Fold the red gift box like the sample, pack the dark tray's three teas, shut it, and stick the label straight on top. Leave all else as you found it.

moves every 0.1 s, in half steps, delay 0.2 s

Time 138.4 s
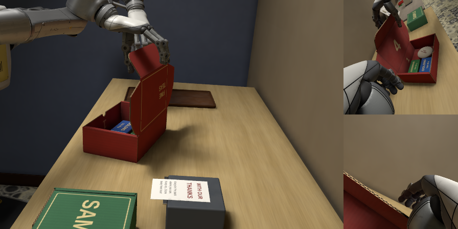C520 R487553495532594489590466472085t510500634i525601636m506602636r489603631e400529433 L472566581500600500461500592075t511494634i525403636m506404635r489402631e422538678

hold
R499500498
hold
hold
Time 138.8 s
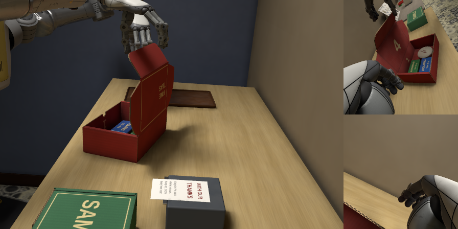C520 R485544496525597492592474471085t510500634i525601636m506602636r489603631e399522435 L472566581500600500461500592075t511494634i525403636m506404635r489402631e422538678

R483498471500476502500t500501500i500498500m500498500r500497500 L506488493496518499500t500499500i500502500m500501500r500502500
R471500443499452506500t500502500i500499500m500499500r500495500 L518480486494536500500t500495500m500502500r500504500
R463500427500442506500t500512501i499493501m500496500 L522474479494546500500t500500499i500499500m500501500r500502500
R465498427500440506500t500501500i500498500m500498500 L524474479494546500500t500498500i500502500m500503500r500503500
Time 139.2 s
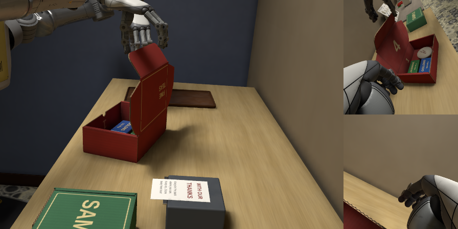C520 R484544495524597493594475476085t510500634i525601636m506601636r489602631e397523432 L472565581501600499465501594074t511494634i525404636m506404635r489403631e423539678

R464496431500440506500t500501500i500497500m500495500r500497500 L524476486492546500500t500497500i500501500m500501500
R465496433499440506500t500499499i500499499m500495500r500495500 L524478488492544500500t501488500i500506500m500504500r500503500
R465498433499440506500i500497500m500495500 L522476485494544500500t500498500i500500499
R467498434499440506500t500502500i500496500m500495500r500495500 L523478483494544499500t500499500i500503500m500504500r500503500
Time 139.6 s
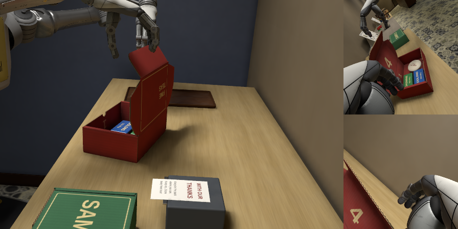C520 R477545480521598501596479517076t511505635i525597636m506597636r489597631e380527416 L478560577499600494497506600069t512491634i525406636m506407635r489407631e432543670

R470500439499442504500t501504500i500495500m500496500 L521480481493544496500t499500500i501500500m500501500
R474500448498442500500m500495500r500496500 L521482481493542496500t500492500i500504500m500501500r500503500
R480502458497442497500t501503500i500496500 L520484480493538494500t500499500i500502500m500502500
R484502465495442495500t501504500i500495500m500496500r500496500e516518504 L520486478494536492500t500499500i500505500m500504500r500503500
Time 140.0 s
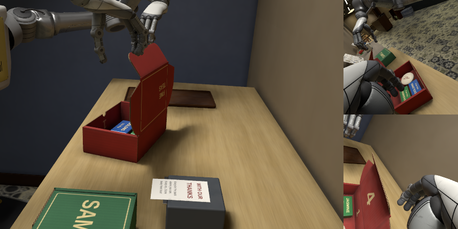C520 R471545468516599507581483556068t511507634i525592636m506591636r489591631e370529409 L483556573497599489529512595061t512487634i525409636m506410635r489410631e441546659

R488506474494442492500t501504500e526514511 L518490478492536490500t500496500i500503500m500502500
R490508481493442488500t501504500i500496500m500497500r500497500 L517492475491534487500t501488498i499506499m500503499r500503500e526492447
R495510488493444486500t501504500 L515496475491532485500t500499500i500502500m500503500e521496452
R498508493492444483500t501504500i500497500m500497500r500497500 L515494473492530483500t500498500i500503500r500503500
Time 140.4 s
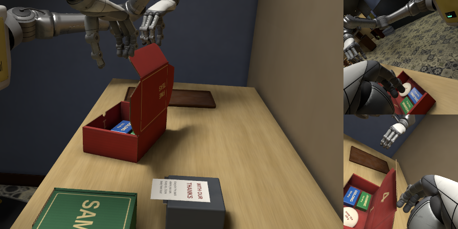C520 R468546460516598510551483584058t512512634i525586636m506586636r489587631e372532409 L487553568499599484555514582053t513483634i525413636m506413635r489413631e448547647

R499510496492444482500t501504500 L515496473490530483500t500493499i500506500m500504500
R501510496492444482500t500506499i500496499m500497499r500497500 L515496473490530483500t500501500i500502500m500502500r500502500
R501510496492444482500t500501500i500498500m500498500r500499500 L515498473490530483500t499501500r500502500e513486458
R501510496492444482500t500502500i500497500m500497500r500497500 L515498473490530483500t499504501i500501500m500501500e509474463
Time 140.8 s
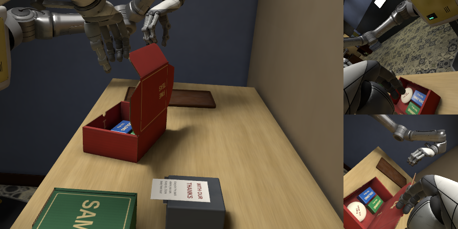C520 R468548458524596513511484598050t513517634i525583636m506583636r489584631e378537412 L491553562505597476573513567042t514476634i525418635m506417635r489416631e452546638

R501510496492444482500t500503500i500499500m500499500 L515496475490530483500t499500500i500501500m501500500r499503500e507472465
R501510496492446482500t501512498i500494499m500497499r500496500 L515496473490530483500t500492499i500505500m500502500r499504500e508474459
R501510494492446482500t500501500i500498500m500498500r500498500 L515496473490530483500t500499500i500502500m500503500r500502500e510484453
R501510494492448483500t500501500m500499500e539490535 L515498475489528485500t500497500i500502500m500502500r500502500e507484456
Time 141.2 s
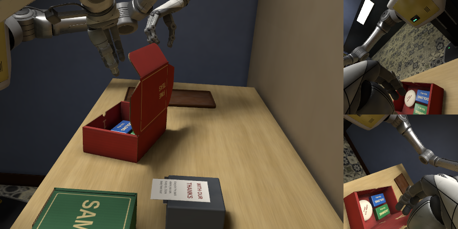C520 R469550457530593520470490595043t514520634i525580635m506580635r489581631e386539417 L495552556510594468587507548042t514477634i525420635m506418635r489419631e454542631

R500506498494466490500t500510498i500494499m500496499e528486526 L508498484494518490500t501488498i500507499m500504499
Rt500501500i500499500m500499500 Lt500502500i501500500m500500501
Rt499497501i500502500 Lm500501501
Ri500504501
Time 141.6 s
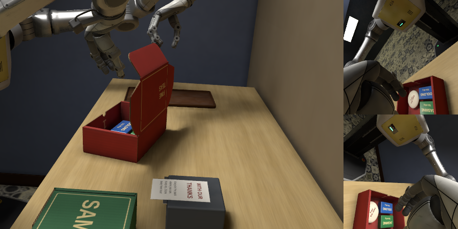C520 R470552456533591527439498579033t515527633i525576635m506577635r489579631e392538423 L499552551512591459595501531031t515471633i525424635m507421635r488422631e455538624

hold
L498500501i499500500
R500500502
hold
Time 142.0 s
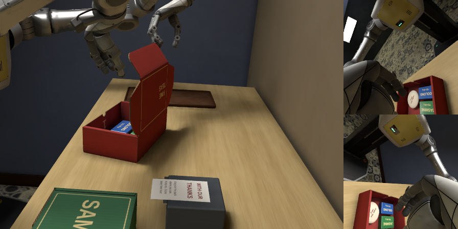C520 R470552456533591527439499579036t514525634i525578635m506577635r489579631e392537423 L499552551512591460595501530037t514476634i525423635m507422636r488422631e455538624

hold
R498498501
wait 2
R507532512499500498500 L502532486499500498500
R519568521499500496500 L505566470499502496500
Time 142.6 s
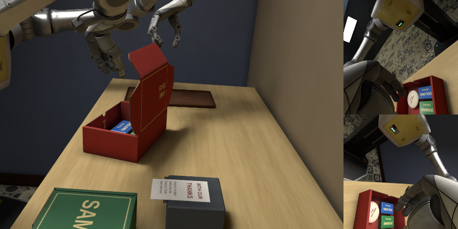C520 R470552457533591526439499579037t514524634i525578636m506577635r489579631e392537423 L499552551512591460595501531037t514476634i525423635m507422636r488422631e455538624

R528588526499500496500 L507588463499502496500
R527584525i500499500r500499500 L507584463m500501499
R521570524499502498500e510536511 L504572470499500498500t500497500i500501500m500502499
R516554519t500502500i500498500m500499500 L502556476t500501500r500501500
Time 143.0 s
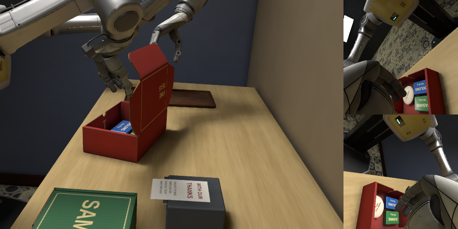C520 R475566460535590526439501579037t514524634i525578636m506577635r489579631e394544423 L500566545514590459595499530037t514476634i525423635m507422636r488422631e456545622

R509534513t500503500r500498500 L500534485499500498500t500499500m500501500r500504500
R502522507500500498500t501511498i500494499m500497500r500495500 L498520491t501490498i500505499m500503499r500505500
R497508503t500502500i500497500r500498500 L496506499t502476494i499512497m500506498e500500498
R493500502t500502500i500496500m500496500r500496500 L494500500t500501501i500501501m500502501r500501500
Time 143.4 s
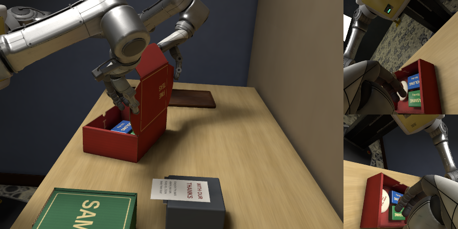C520 R478577464535590525440502580033t515527634i525575635m506576635r489577631e395550425 L501576541515590459595498530035t514475634i524424635m507424635r488425631e457552620

R491496504t500500501m500496500r500496500 L493496502t498510502i501500501m500502501r500503500
R491496504t500506499i500496499m500498500r500494500 L491496502t499502501i500499501m500499501r500501500
Rt502520494i499489497m500495498r500495500 L491500502t502477493i499511497m500505498r500502500
R493498502t502524492i499487496m500494498 L493500502t503470490i498514495m500507497r500503499
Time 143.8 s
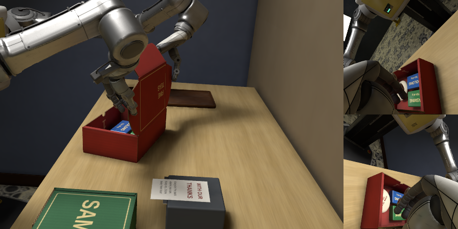C520 R477577464536590525440502580024t515530634i525570635m506571635r489571631e395552424 L501577540515590459595498530027t515472634i525429635m507428635r488428631e456552620

R491498502t503528488i498486495m500492497r500495499 L493498502t499508502i501499501m500502501r500502500
R491498502t502526487i498489495m500494498r500494498 L491496502m500501502r500499500
R491498504t502524487i499489495m500495498r500493498 L491496504t499498500i500499501m500500501r500501500
R493498504t502527486i499485494m500491497 L493498504t503474491i499512496m500505498r500503499
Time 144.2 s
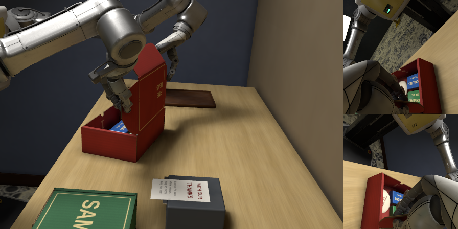C520 R476578465536590525439502580001t518546630i523559632m506566633r489570632e394552423 L500577541515590459595498530012t517462632i524435634m507432634r488429631e456553621

R493498502t502526486 L493500502t505460481i498520491m499508495r500505499
R493498502500502500500t502527485i497484493m499490497 L491498502t503472486i498513494m499506496
R490498506500508500500t503529485i497484493r500494498 L488498499500492500500t502474487i498513495m500510497r500506499
R487498511500516500500t503529485i497483493 L484498498500482500500t502473486i498514494m500510497
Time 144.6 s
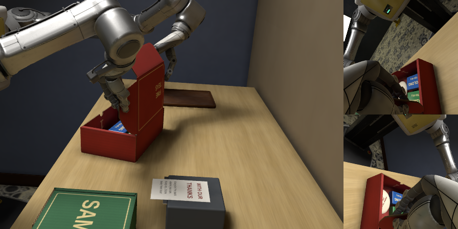C520 R475578465536590525439502580000t518546630i525558632m507564633r489569631e393552422 L499577541515590459596498529000t518453630i524441632m506434633r488430631e456553623

R483500518500528500500t503530484m500490497e470504474 L477498494498472500500t502472485i498516493m500510496r500506498
R481500524500536498500t503531483i496482492m500490496 L471498491498466500500t503471484i497517493m499511496
R485500527502538499500t503531483i498480491r500498500 L470498486498462500500t503471484r500504499e487508544
R489500526502538499500t503531483i498479490 L475498485498462501500t503470484i498519492r500501500e488500538
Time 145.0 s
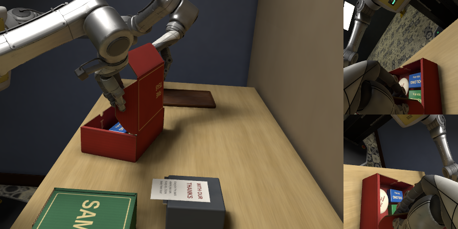C520 R473578467539590519451502587000t518546631i523559633m506562634r489565630e389553419 L496577541521590461590497543000t518453631i524440633m507437634r488433630e455554628

R492500523502538499500t503531483r500497500 L479498486498462501500t503470483i499521490r500501500
R492502523502538499500t503531483r500497499 L481500487498462500500t503470483r500502500
R496498522502538499500t503531483m500493497r500497499 L484498483498462500500t503470483
R496500522502538499500t503531483 L485498486498462500500t502470483i501523489
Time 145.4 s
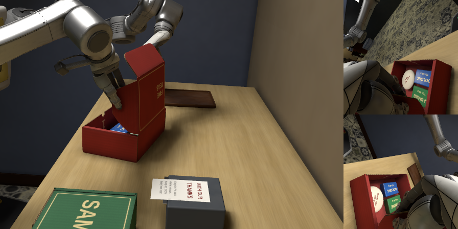C520 R471578472543590509477502597000t518547631i523559634m506561634r489563630e381553413 L491577538530590468575498566000t518452631i522439634m506439634r488436629e452555637

R496500522502538499500t503531483 L485496486498462500500t502470483r500502500
R497500520500538498500t503531483i498478489 L485498486498462500500t502470483
R501500521500538498500t503531483 L488498482498462500500t502470483m500507497
R503500521500538500500t503531483 L490498481498462500500t502470483r500502500
